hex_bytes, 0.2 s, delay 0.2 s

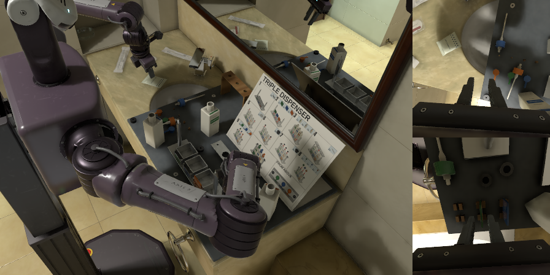R 88 1003 569, 0 100 0, 86 0 50, 24. L -218 854 1143, 10 95 28, 58 17 -79, 27. Base. Camera 1080, 1 73 68, 100 -1 0

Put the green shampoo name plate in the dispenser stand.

7FB7FC83D80B7FE81CC87800800800800800800C1A800800800
